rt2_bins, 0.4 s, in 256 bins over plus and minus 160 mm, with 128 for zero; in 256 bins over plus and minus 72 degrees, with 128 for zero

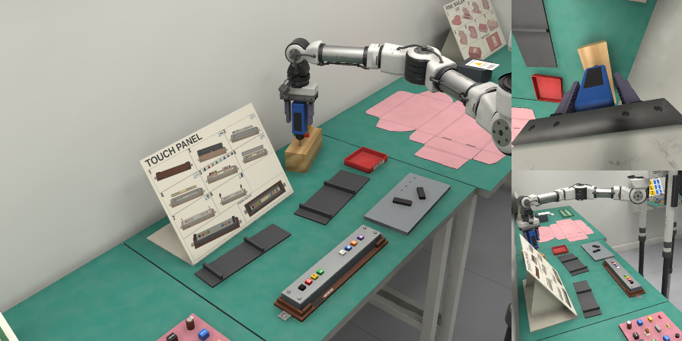R 911 -44 164, 0 1 -100, 93 37 0, 61. Base. Camera -88 1146 919, 61 -60 -52, -73 -69 -6

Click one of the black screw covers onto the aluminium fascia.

0 128 128 146 128 128 128 114 128 128 128
